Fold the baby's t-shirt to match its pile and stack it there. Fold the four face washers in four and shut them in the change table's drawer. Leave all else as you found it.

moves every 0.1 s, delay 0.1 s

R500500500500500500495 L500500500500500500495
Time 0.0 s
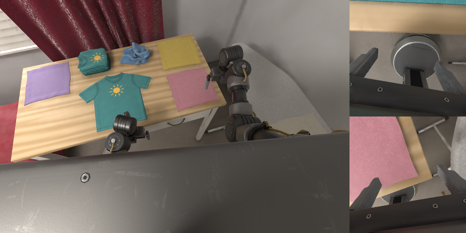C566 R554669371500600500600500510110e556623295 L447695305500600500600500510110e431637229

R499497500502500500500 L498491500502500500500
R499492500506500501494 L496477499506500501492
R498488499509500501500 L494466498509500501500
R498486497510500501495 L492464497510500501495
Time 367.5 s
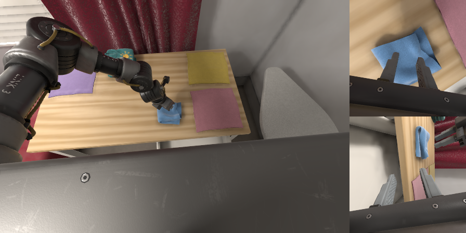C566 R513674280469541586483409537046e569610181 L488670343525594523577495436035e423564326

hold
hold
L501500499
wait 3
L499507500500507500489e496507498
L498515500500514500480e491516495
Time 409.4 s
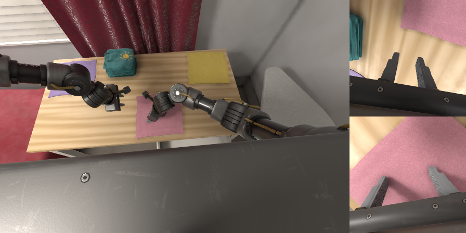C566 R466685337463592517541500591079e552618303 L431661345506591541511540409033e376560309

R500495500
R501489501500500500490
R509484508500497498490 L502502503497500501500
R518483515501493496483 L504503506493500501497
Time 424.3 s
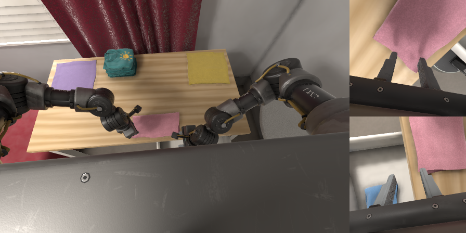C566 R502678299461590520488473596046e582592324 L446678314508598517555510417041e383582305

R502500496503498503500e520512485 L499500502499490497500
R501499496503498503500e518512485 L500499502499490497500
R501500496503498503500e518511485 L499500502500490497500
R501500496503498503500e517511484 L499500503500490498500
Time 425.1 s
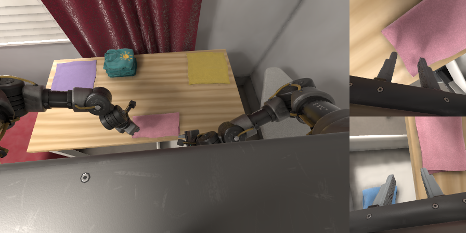C566 R504678296453585524485465593049e595601312 L445678316510598518577504437040e381584302

R501500496504499503500e512513481 L499500501500491498500
R501500498503499502500 L499500501500494499500
hold
L501500500
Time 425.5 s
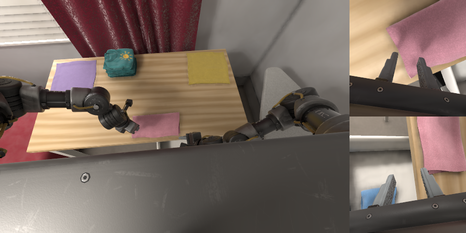C566 R505678295449582527485461591049e599605307 L445678317510598519585501447038e380583302

hold
hold
R501500498502500501500 L499500500500496499500
R502500496504499502500 L500500501499492498500
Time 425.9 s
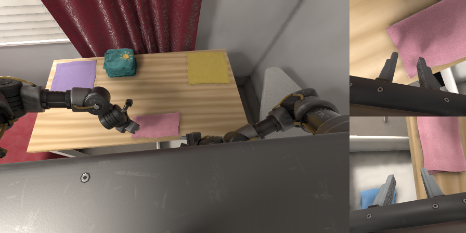C566 R504678295449582527485460590049e599605306 L445678317510598519585501447038e380584302

R502500495505499503500 L500500501499490497500
R502500496505500503500e508513478 L500499502499490497500
R502500496505500502500 L499500502500490498500
R502500496506500502500 L499500502500490498500
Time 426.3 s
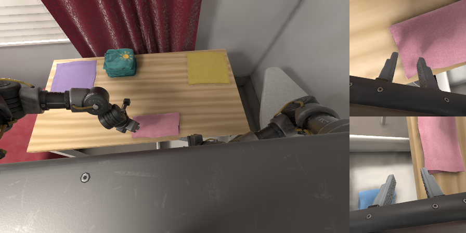C566 R505678293446578531485455588049e601609300 L445678317511598519591498458038e379584301

R502500496507500502500 L499500501499489497500
R502500496507501501500 L499500501499489497497
R502499496507501501500 L499500501499490497500
R502499495508501501500 L500500501500490498500
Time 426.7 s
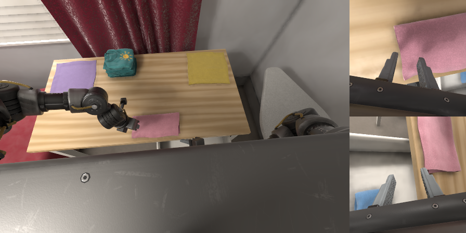C566 R506678291445574538486447584049e603614292 L445678318512597520596494472037e378585299

R502499495508501501500 L500500501500490498500
R502499495508502500503 L500500501499490497500
R503499496508502500500 L500500501499489497500
R503499496508502500500 L500500500499489497500
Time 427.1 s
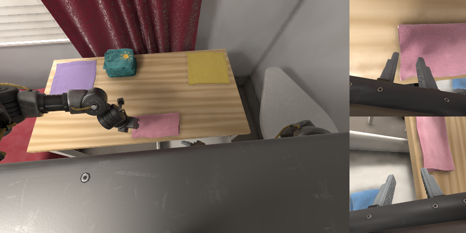C566 R507677290445569546488439578049e602619283 L445678318512597521598491485035e377587298

R502499496509502500500 L500500500499490498500e499500500
R503499495509503499500 L499500501500490498500
R503499495509503498500e495512470 L500500501500490498500
R503499495509503498500e496511467 L500500499499490497500
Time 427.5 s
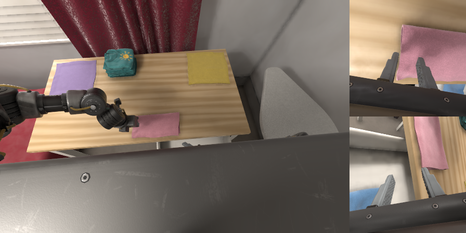C566 R508677288446564555490430571052e601623274 L445678319513597522599487500035e377587297

R504498493512504496500e493513459 L500501500
R506497491515506495500e489514450 L500503500500497499497
R507496489517507493500e486513441 L500505500
R507495489518508492503e484509440 L500506499
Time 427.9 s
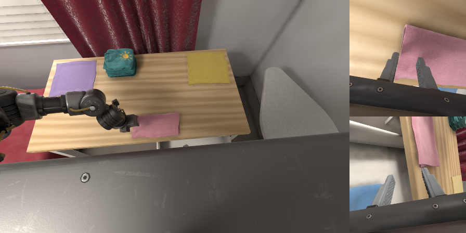C566 R510676285453556568489420559052e598628258 L445678319513597522598484510032e376588296

R507495489518508491500e481506440 L500508499
R506495489516508491500e480503446 L500508500
R504497492510506493500e486501465
hold
